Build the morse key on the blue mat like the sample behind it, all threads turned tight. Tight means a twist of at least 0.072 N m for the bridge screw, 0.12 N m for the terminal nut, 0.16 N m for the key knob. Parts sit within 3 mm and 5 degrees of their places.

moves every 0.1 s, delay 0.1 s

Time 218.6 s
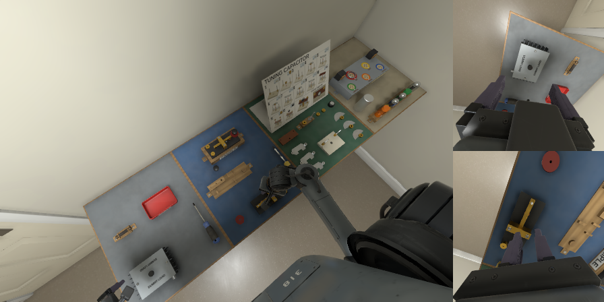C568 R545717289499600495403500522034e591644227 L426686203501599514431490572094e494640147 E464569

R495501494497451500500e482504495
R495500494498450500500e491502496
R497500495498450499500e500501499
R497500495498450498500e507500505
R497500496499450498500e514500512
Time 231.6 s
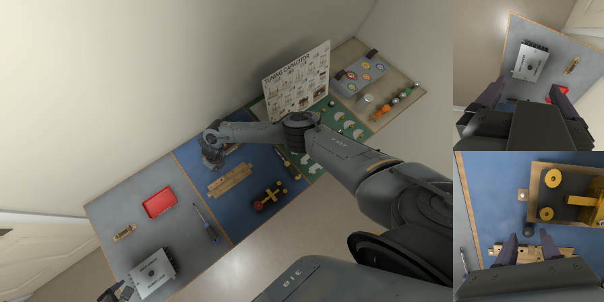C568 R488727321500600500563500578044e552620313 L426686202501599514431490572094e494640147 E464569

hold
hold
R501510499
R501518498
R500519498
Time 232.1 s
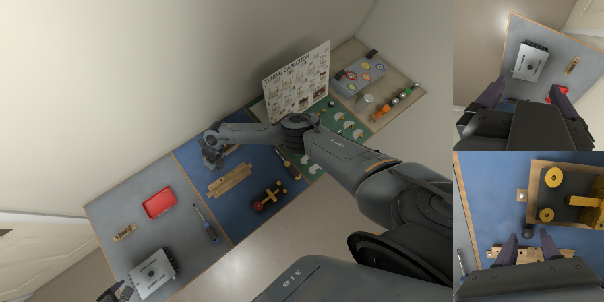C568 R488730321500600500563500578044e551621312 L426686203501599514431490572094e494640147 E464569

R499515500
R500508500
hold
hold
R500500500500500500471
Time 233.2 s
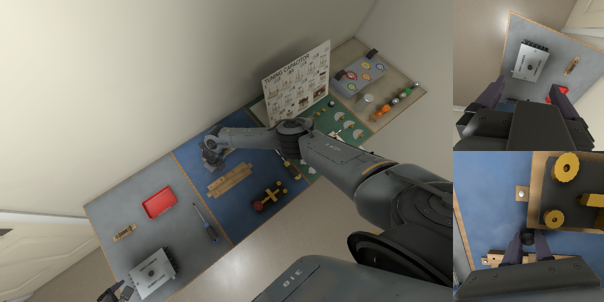C568 R488735321500600500563500578026e548623309 L426686203501599514431490572094e494640147 E464569

hold
R503488497500497500500
R509476492500492500500
R520478483500482500500
R529487473499473500500
R534491468499469499500
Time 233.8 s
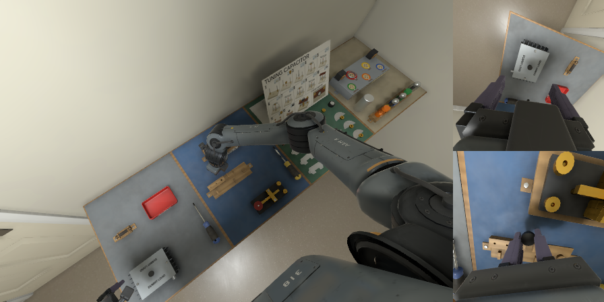C568 R492728317500600501551499586026e557620314 L426686203501599515431490572094e494640147 E464569

R534491468500468499500
R534491469500468500500
R534491468499469500500
R534491468499469500500
R533491468499468500500
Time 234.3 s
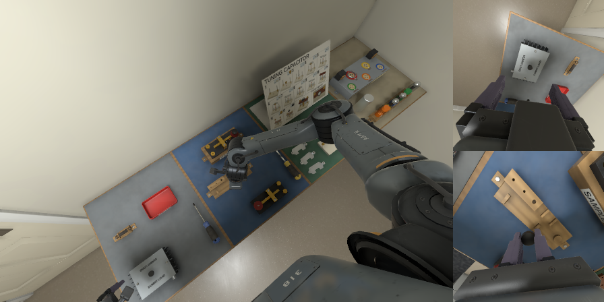C568 R511723299500600500493500600026e573615318 L426686203501599514431490572094e494640147 E464569

R533492468500468500500
R534492469500469500500
R532492470500470499500
R529494473500473499500
R520502481500481500500
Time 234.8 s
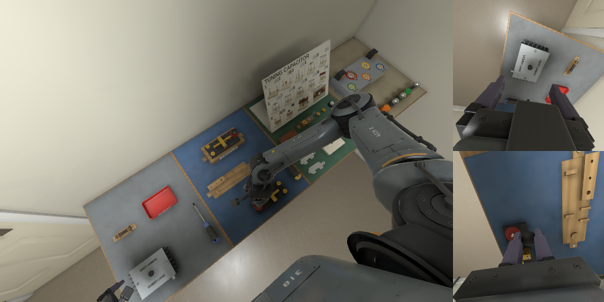C568 R530718282500600500437500578026e584611320 L426686203501599514431490572094e494640147 E464569

R511509489499490500500
R504507496499496500500
R501502499
hold
R500500500
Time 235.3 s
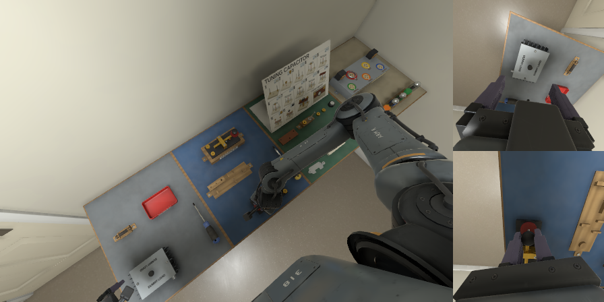C568 R536720276500600500423500564026e587611319 L426686203501599514431490572094e494640147 E464569

hold
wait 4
R500501500
R500503500
R500505500
R500505500
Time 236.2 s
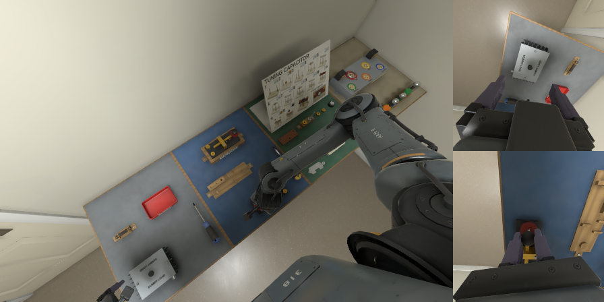C568 R536721276500600500424500564026e587611319 L426686203501599514431490572094e494640147 E464569

R500505500
R500505501
hold
R500501500
hold
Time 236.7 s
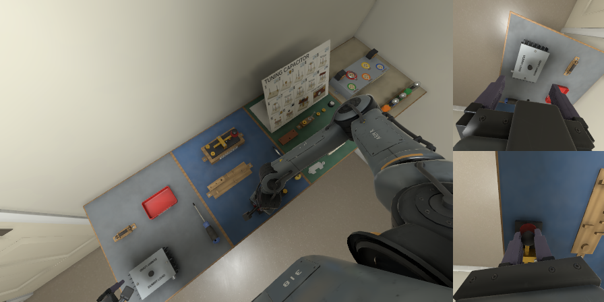C568 R536723276500600500424500564026e586612318 L426686203501599514431490572094e494640147 E464569

hold
R500502500
R500505500
hold
hold
hold
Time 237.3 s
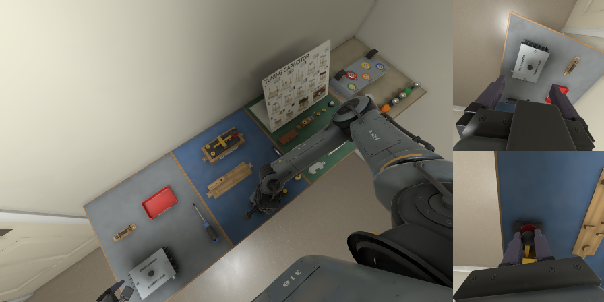C568 R536724276500600500424500564026e586613318 L426686203501599514431490572094e494640147 E464569

R500501500500523500500
R500501500500546500500
R500501499500554500500
R500501500500555500500
R500501500500555500500
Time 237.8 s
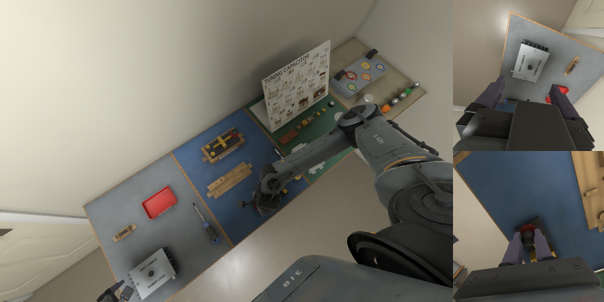C568 R536724276501600500478500598026e590616314 L426686203501599514431490572094e494640147 E464569

R500501500500555501500
R500501500500555501500
R500501499500555500500
R500501499500555500500e510506489
R500501500500555501500
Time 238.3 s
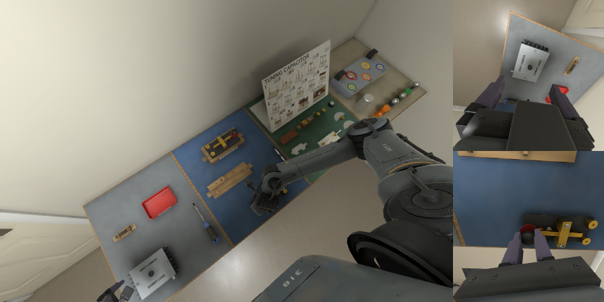C568 R536724276501600501574499568026e597620307 L426686203501599514431490572094e494640147 E464569

R500501500499555501500
R501501499499556501500
R501501499500556501500
R501501500500555500500
R500501500499555500500
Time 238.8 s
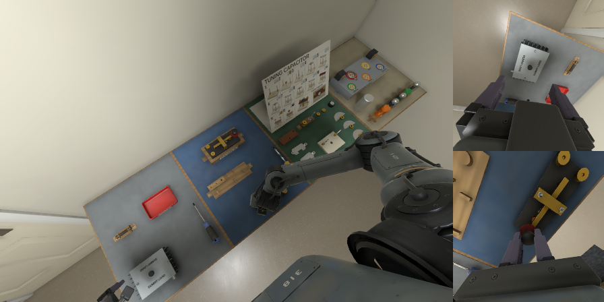C568 R536724276500600501595500470026e603624300 L426686203501599514431490572094e494640147 E464569

R500501500500555501500
R500501500500555501500
R501501500500555500500
R500501500500555500500e508508480
R500501500500556500500
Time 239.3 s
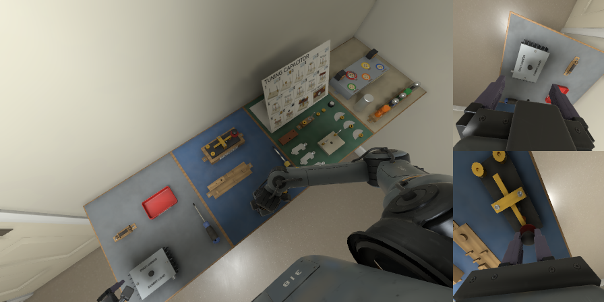C568 R536725276500600500522500402026e608629289 L426686203501599514431490572094e494640147 E464569

R500501500500556501500
R501501499500555501500
R500501499499555501500
R500501500499554500500e504509467
R500501499500554500500
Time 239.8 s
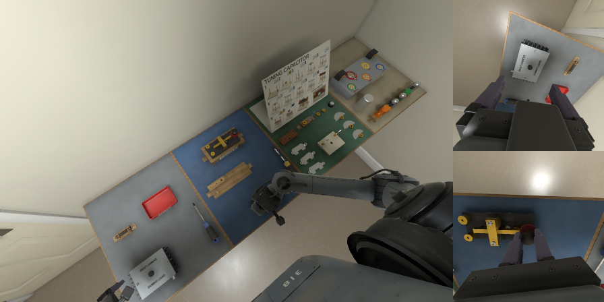C568 R536724276501600501426501433026e612634274 L426686203501599514431490572094e494640147 E464569

R499501499500555501500
R499501499500555501500
R499501499499555501500e497506457
R499501500500555501500
R499501500500551501500
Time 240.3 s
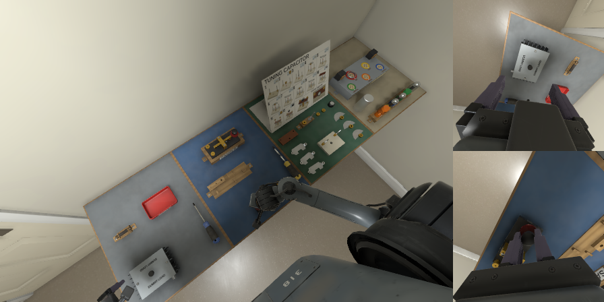C568 R536725276501600500405501530026e611638252 L426686203501599514431490572094e494641147 E464569

R500500499500532501500
R500500499500511501500
hold
hold
R499501500
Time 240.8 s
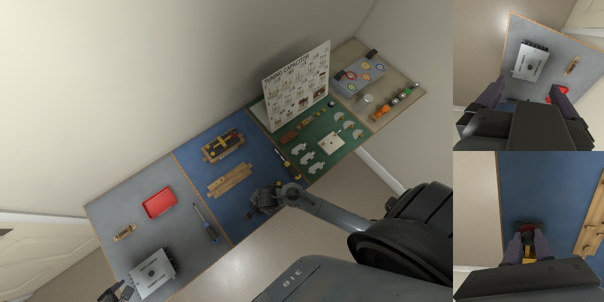C568 R536725276500600500423500564026e610638241 L426686203501599514431490572094e494641147 E464569

hold
R499501500500500500510
hold
hold
hold
hold
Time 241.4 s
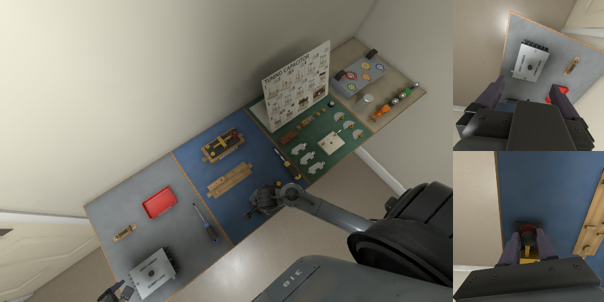C568 R536725276501600500423500564036e610638241 L426686203501599514431490572094e494641147 E464569

hold
R500499500500487501500
R500499500500465501500e504499526
R500500501500451500500
R500500502500446500500
R500500500499445500500e501494545
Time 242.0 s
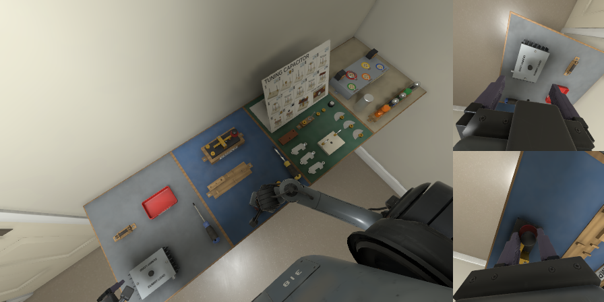C568 R535725276500600501403500524036e612638251 L426686203501599514431490572094e494640147 E464569

R500500500499446499500
R500500501500446500500
R500501499500446500500
R501501499500446500500
R500500500499445500500
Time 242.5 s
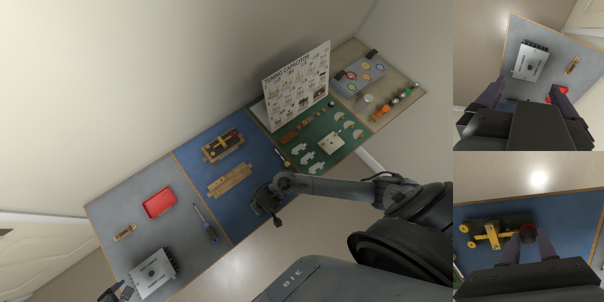C568 R536725276500600501431500428036e612633274 L426686203501599514431490572094e494640147 E464569

R500500501499445500500
R500500500500446500500
R500500500500446500500
R500500500500446500500
R500500500500446500500
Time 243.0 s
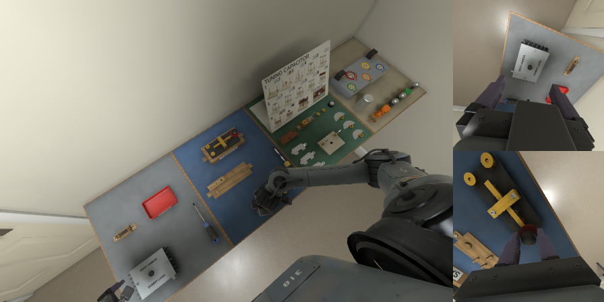C568 R536725276500600500528500404036e608629289 L426686202501599514431490572094e494640147 E464569

R500500499500446500500
R500500500500446500500
R500500501500445500500
R500499500499445500500
R500499500500445500500
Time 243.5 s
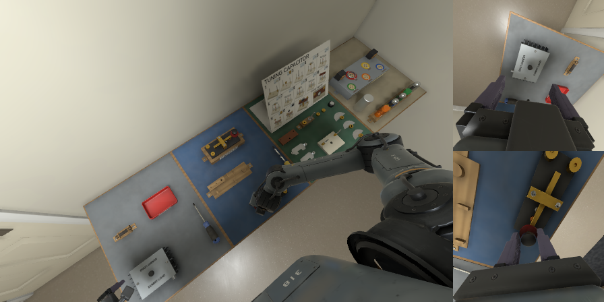C568 R536725276500600500597500476036e603624300 L426686203501599514431490572094e494640147 E464569

R499500500500445500500e487492517
R500500500500446500500
R499500500500446500500
R500500499500446500500
R500500500500445500500
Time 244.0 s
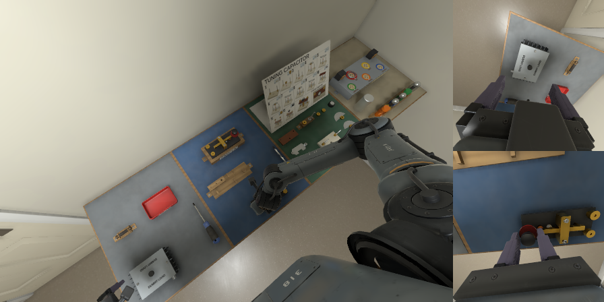C568 R536725276500600500569500572036e597620308 L426686203501599514431490572094e494640147 E464569

R500500500499445500500
R500500500499446500500
R500500500500446500500
R500500500500445500500
R500500500500445500500
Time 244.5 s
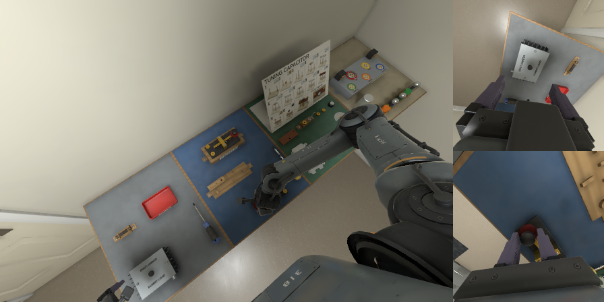C568 R536725276500600500473500596036e590615315 L426686203501599514431490572094e494640147 E464569

R500500500500458500500
R500500500500480500500
hold
hold
hold
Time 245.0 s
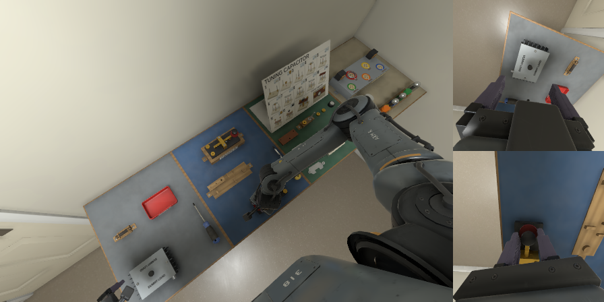C568 R536725276500600500423500564036e586613318 L426686203501599514431490572094e494640147 E464569

hold
R500500500500500500479
hold
hold
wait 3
R500500500500504500500
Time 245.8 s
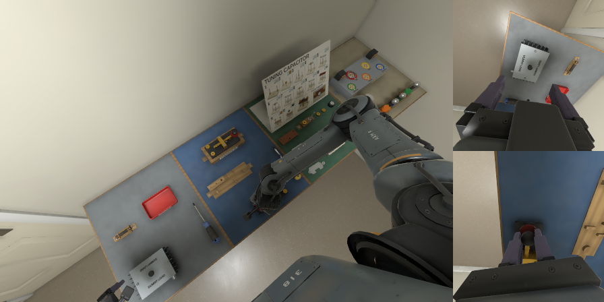C568 R536725276500600500423500564026e586613318 L426686203501599514431490572094e494640147 E464569

R500500500500523500500
R500500500500544500500
R501500499500553500500
R500500499500555500500
R500500500500555500500e511507490
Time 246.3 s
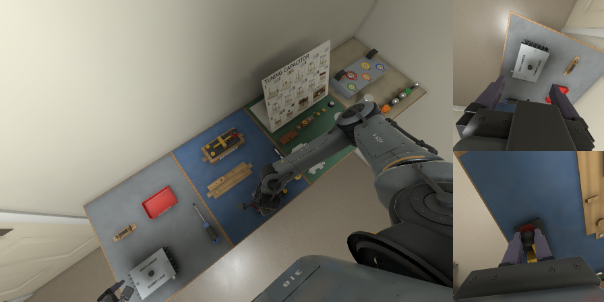C568 R536725276500600500469500595026e590615315 L426686203501599514431490572094e494640147 E464569

R500500500500554500500
R500501500500554500500
R500501499500555501500
R500501499500555501500
R500501499499555501500
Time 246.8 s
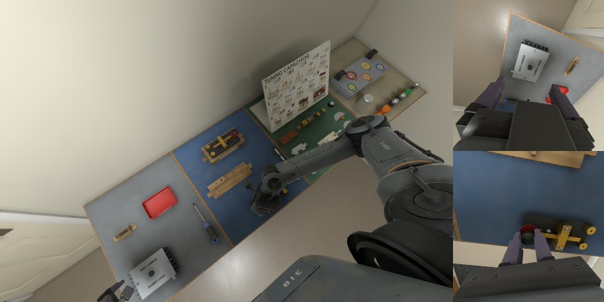C568 R536725276501600501567499575026e597620308 L426686203501599514431490572094e494640147 E464569

R500501499499555501500
R500501499499555501500
R500501499499554501500
R500501499500554501500
R500502500500555501500e509506486
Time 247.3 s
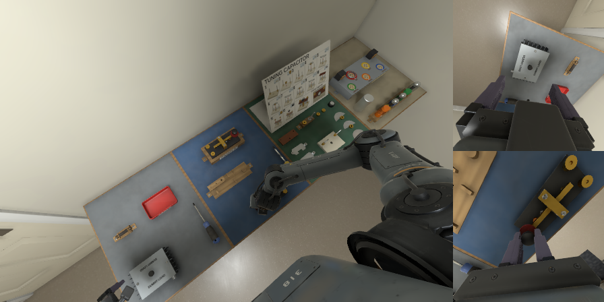C568 R536724276501600500598499480026e603624300 L426686203501599514431490572094e494640147 E464569

R500501500500555501500
R500501500500555500500
R500501500500555500500
R500500500500555500500
R500500500500555501500
